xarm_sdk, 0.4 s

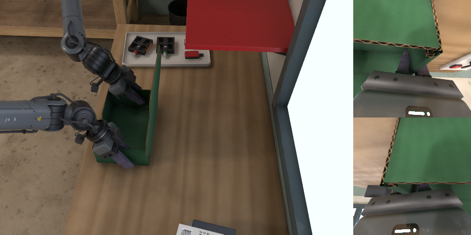R 329 -163 27, 56 -6 -83, -9 99 -13, 26. L 310 79 42, 57 12 -81, -8 99 9, 20. Base. Camera 568 -712 937, -11 63 -77, 99 17 0
right.set_servo_cartesian([328.8, -162.6, 26.9, -171.0, 33.3, -169.8])
right.set_gripper_position(238)
left.set_servo_cartesian([310.3, 79.3, 42.3, 173.7, 35.1, -179.3])
left.set_gripper_position(178)
base.move(0.0, 0.0, 0.0)

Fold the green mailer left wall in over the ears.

right.set_servo_cartesian([329.8, -161.7, 20.4, -170.8, 34.9, -169.7])
left.set_servo_cartesian([309.8, 85.1, 40.1, 170.1, 34.5, -180.6])
left.set_gripper_position(100)
base.move(0.0, 0.2, 0.0)
